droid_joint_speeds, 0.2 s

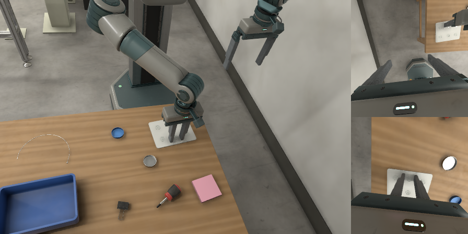R joints 89 17 -108 58 -81 74 -139, 764 -144 16, 0 0 -100, 0 -100 0, 32. L joints 101 26 -89 88 -80 97 -118, 651 118 240, 0 0 -100, 0 -100 0, 128. Torso joints 661. Camera 1209 -418 773, -55 31 -78, 32 94 14

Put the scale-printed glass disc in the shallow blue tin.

[0.00, 0.00, 0.00, -0.01, 0.01, 0.00, -0.01, 0.77, 0.00, 0.00, 0.00, 0.00, 0.00, 0.00, 0.00, 0.00, 0.000]
